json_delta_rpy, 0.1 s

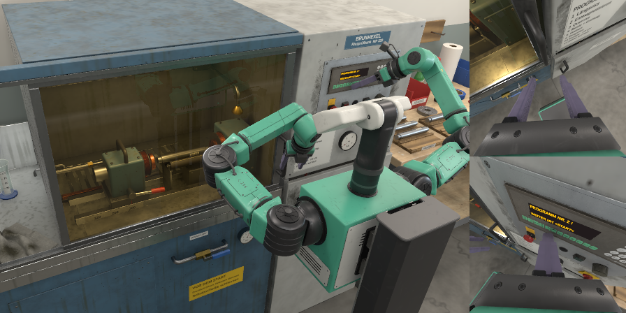R 497 -373 420, 73 29 -62, 37 -93 0, 0. L 435 -94 207, 46 -19 -87, -38 -93 0, 50. Camera -502 675 979, 73 -43 -53, -48 -88 5

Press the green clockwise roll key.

{"right": {"position": {"x": -9.5, "y": -0.8, "z": 3.1}}, "left": {"position": {"x": -1.1, "y": -0.6, "z": 0.4}}}
